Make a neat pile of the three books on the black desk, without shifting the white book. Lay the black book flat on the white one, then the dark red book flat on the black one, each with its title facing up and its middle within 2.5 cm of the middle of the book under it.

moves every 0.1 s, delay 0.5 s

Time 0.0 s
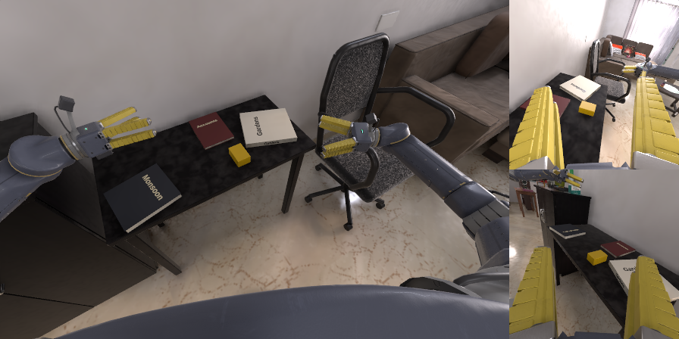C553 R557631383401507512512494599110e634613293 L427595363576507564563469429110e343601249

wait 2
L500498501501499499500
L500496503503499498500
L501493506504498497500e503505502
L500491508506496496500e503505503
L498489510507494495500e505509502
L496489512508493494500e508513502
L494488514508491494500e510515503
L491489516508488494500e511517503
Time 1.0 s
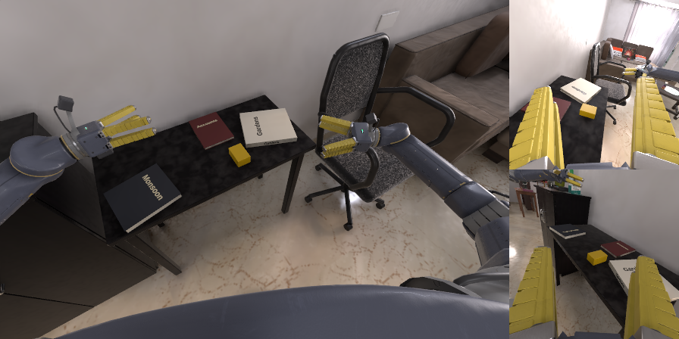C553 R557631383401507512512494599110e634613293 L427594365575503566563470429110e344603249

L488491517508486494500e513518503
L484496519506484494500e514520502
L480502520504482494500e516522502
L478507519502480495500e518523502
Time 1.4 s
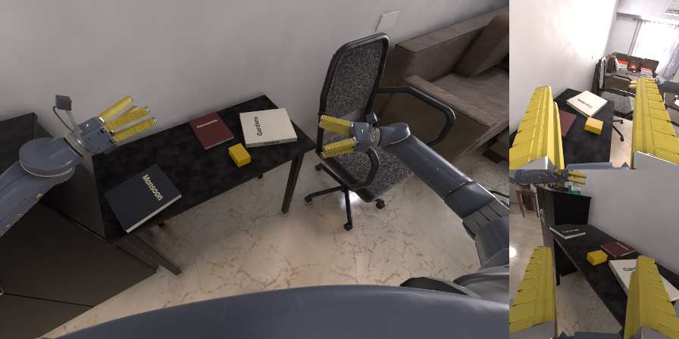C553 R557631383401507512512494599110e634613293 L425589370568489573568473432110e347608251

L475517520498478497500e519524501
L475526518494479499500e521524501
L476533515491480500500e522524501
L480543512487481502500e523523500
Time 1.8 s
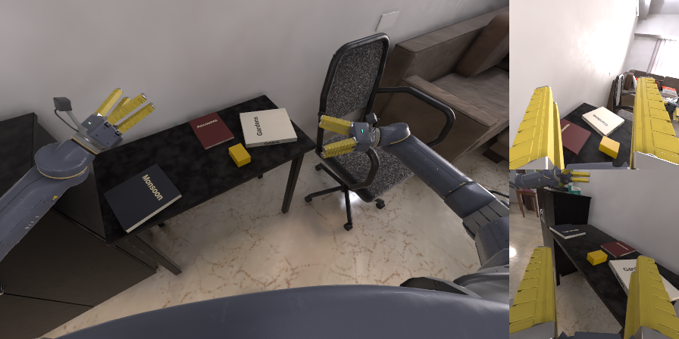C553 R557631383401507512512494599110e634613293 L417587379545476586581471449110e352616252

L483551508483483504500e523522500
L487560503479486505500e522521498
L490565497476489507500e520518498
L489566493474491508500e517515498
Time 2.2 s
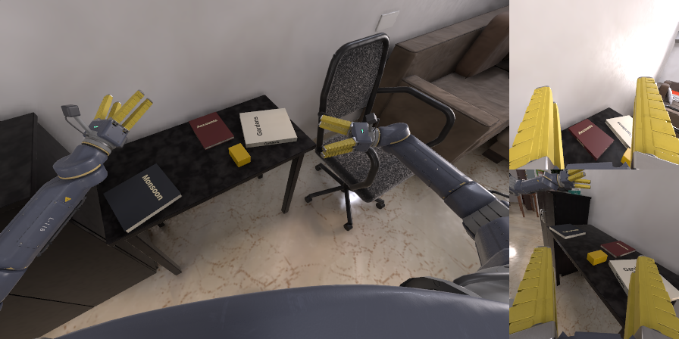C553 R557631383401507512512494599110e634613293 L408597386520483596591468475110e361626252

L485559490474493506500e514511499
L481553487475494504500e512509500
L482549484476495504500e511508500
L486544481477497503500e510507501
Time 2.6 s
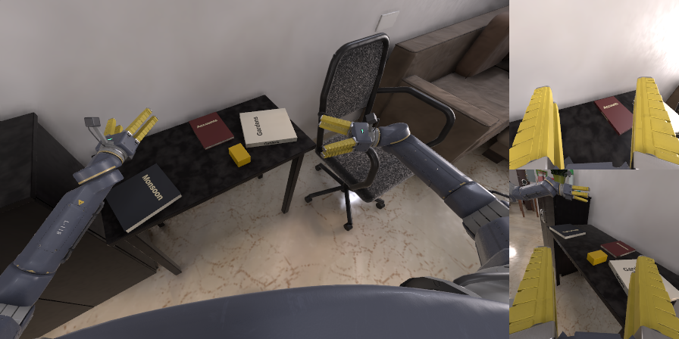C553 R557631383401507512512494599110e634613293 L402622387499513599596473504110e370634251

L490540479478499502500e509506501
L493536479479501502500e509506501
L496532479481503501500e508505501
L499527479483504501500e507505501
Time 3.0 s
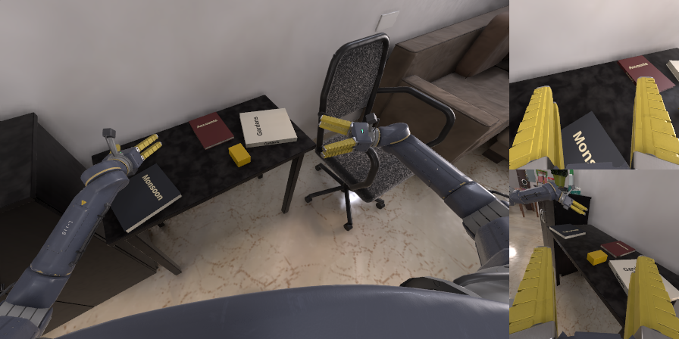C553 R557631383401507512512494599110e634613293 L394646382488547587597486520110e376639250

L499523481485504501500e506504501
L499518484488503500500e505503501
L499513487490503499500e504502501
L499509489492502500500e504502502
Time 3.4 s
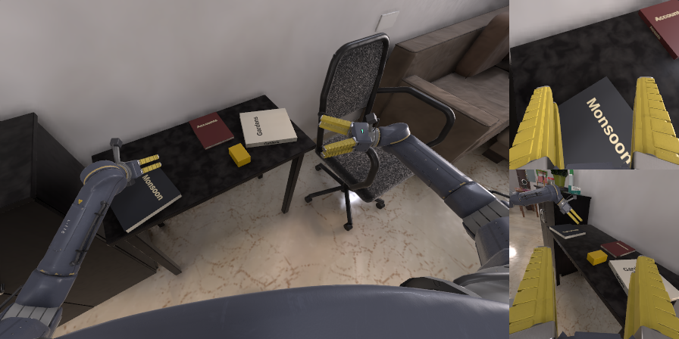C553 R557631383401507512512494599110e634613292 L391662373488571569598495521110e379641250

L498506493495501500500e503501501
L499504496497500500500e501500501
Le500500501
hold
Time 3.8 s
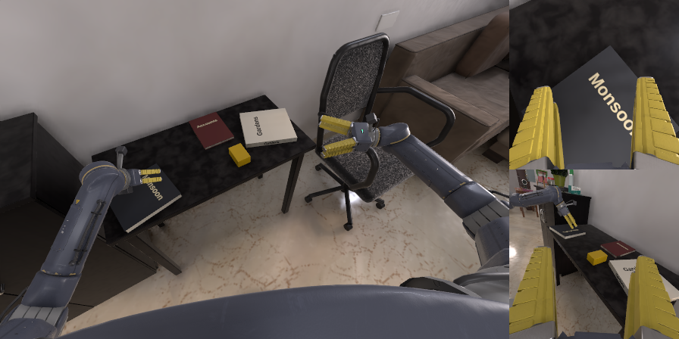C553 R557631383401507512512494599110e634613293 L391671365492584554599499516110e381643250

hold
R491505495495502502460
R481510489491504505500
R473514484488505507500
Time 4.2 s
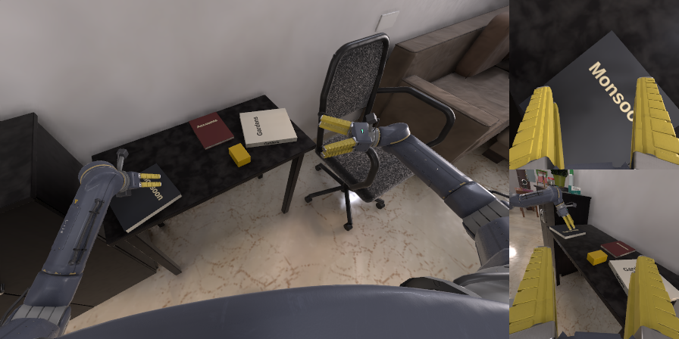C553 R557631383401507512512494599110e634613293 L390672363492585551599500515110e382643250

R469516482485506508500
R468518481484506508500
R468518481485506508500 L499501500
R468517482485506509500 L499508500
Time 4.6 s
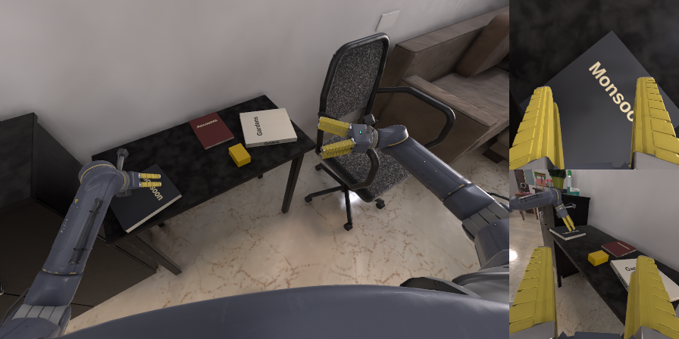C553 R551633380401503515515504599110e634616290 L390672363492585551599500516110e382643250

R468517481484506509500 L499515499
R468517481484506508500 L499516499
R468517481485506508500 L501513500e505504498
R467518482485506508500 L510513500499500500500e511507500
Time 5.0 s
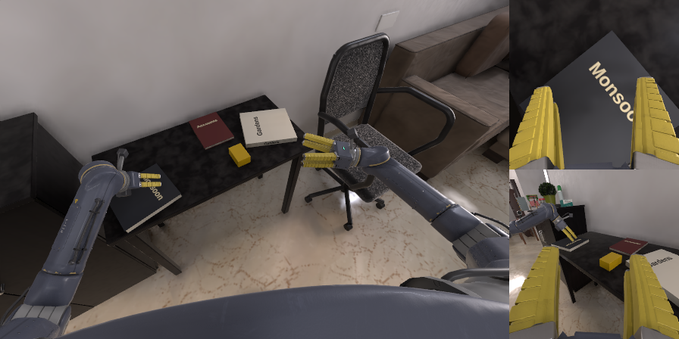C553 R537641372403496524522529593077e629626281 L390673363492585551599500516110e382643250

R467518482484506508500 L521513501e517509503
R468518482484506508500 L537513501499499500500e525513505
R468518481484506508500 L548513501e533516507
R468518482485506508500 L551513501499499500500e536516507
